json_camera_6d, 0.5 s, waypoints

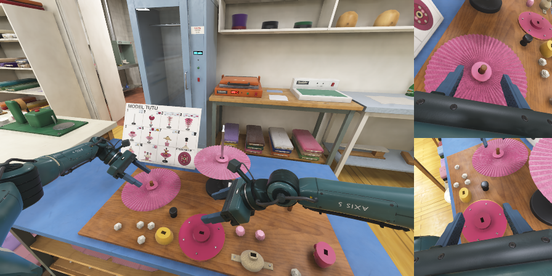R 14 195 464, -71 43 55, 36 -45 82, 72. L -261 160 670, 76 61 23, -12 48 -87, 70. Base. Camera 529, 0 -87 -49
{"right": {"position": [0.014, 0.195, 0.464], "rotation": [-0.602, -0.782, -0.159, 0.364, -0.447, 0.817], "gripper": 0.072}, "left": {"position": [-0.261, 0.160, 0.670], "rotation": [0.642, -0.632, -0.434, -0.117, 0.478, -0.870], "gripper": 0.070}, "base": [0.000, 0.000, 0.000]}

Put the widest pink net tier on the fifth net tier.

{"right": {"position": [0.012, 0.266, 0.489], "rotation": [-0.641, -0.709, -0.296, 0.130, -0.479, 0.868], "gripper": 0.072}, "left": {"position": [-0.261, 0.160, 0.670], "rotation": [0.642, -0.633, -0.434, -0.117, 0.478, -0.871], "gripper": 0.070}, "base": [0.000, 0.000, 0.000]}
